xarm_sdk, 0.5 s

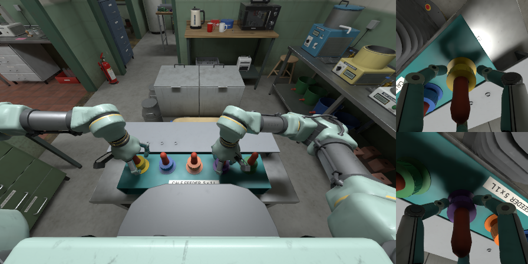R 352 -98 125, 0 0 -100, -3 100 0, 55, tips 0 -36 146, 34 11 146, -26 22 146. L 352 248 130, 0 0 -100, 14 99 0, 65, tips 0 40 147, 35 -20 147, -35 -20 146. Base. Head 0 50. Camera 103 1 620, 64 0 -77, 0 -100 0
right.set_servo_cartesian([351.5, -97.7, 124.9, -179.8, 0.0, -178.4])
right.set_gripper_position(329)
right.move_thumb(0.0, -35.8, 146.5)
right.move_index(34.4, 11.4, 146.2)
right.move_middle(-26.3, 22.5, 146.4)
left.set_servo_cartesian([351.6, 247.8, 130.0, -179.9, 0.2, 171.7])
left.set_gripper_position(386)
left.move_thumb(0.0, 40.2, 146.5)
left.move_index(34.6, -20.1, 146.6)
left.move_middle(-35.3, -19.9, 146.4)
base.move(0.0, 0.0, 0.0)
head.move(0.1, 50.0)

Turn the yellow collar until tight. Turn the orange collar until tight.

right.set_servo_cartesian([351.8, -97.5, 173.3, -180.1, 0.0, -123.8])
right.set_gripper_position(389)
right.move_thumb(0.0, -40.9, 146.7)
right.move_index(35.3, 19.7, 146.7)
right.move_middle(-34.3, 20.8, 146.4)
left.set_servo_cartesian([351.5, 247.5, 129.7, -179.9, 0.2, 171.7])
left.move_thumb(0.0, 41.0, 146.5)
left.move_index(34.6, -20.5, 146.6)
left.move_middle(-36.0, -20.5, 146.4)
base.move(0.1, 0.2, 0.0)
